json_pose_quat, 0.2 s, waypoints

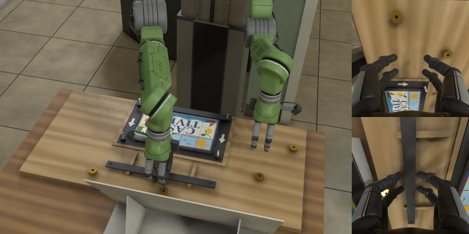R 610 65 36, 0 0 -100, -99 -11 0, 30, tips 18 -24 147, 18 23 146, -18 23 147, -18 -23 147. L 413 308 80, 0 0 -100, 99 11 0, 55, tips 19 36 147, 18 -36 147, -18 -36 147, -18 36 147. Base. Camera 1394 403 1004, -70 -26 -66, -35 94 1
{"right": {"position": [0.610, 0.065, 0.036], "rotation": [0.001, -0.746, 0.666, -0.002], "gripper": 0.030, "thumb": [0.018, -0.024, 0.147], "index": [0.018, 0.023, 0.146], "middle": [-0.018, 0.023, 0.147], "ring": [-0.018, -0.023, 0.147]}, "left": {"position": [0.413, 0.308, 0.080], "rotation": [0.002, 0.668, 0.745, 0.001], "gripper": 0.055, "thumb": [0.019, 0.036, 0.147], "index": [0.018, -0.036, 0.147], "middle": [-0.018, -0.036, 0.147], "ring": [-0.018, 0.036, 0.147]}, "base": [0.000, 0.000, 0.000]}

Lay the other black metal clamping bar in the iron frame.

{"right": {"gripper": 0.021, "thumb": [0.019, -0.019, 0.147], "index": [0.018, 0.019, 0.146], "middle": [-0.018, 0.018, 0.147], "ring": [-0.018, -0.018, 0.147]}, "left": {"middle": [-0.018, -0.035, 0.147]}}
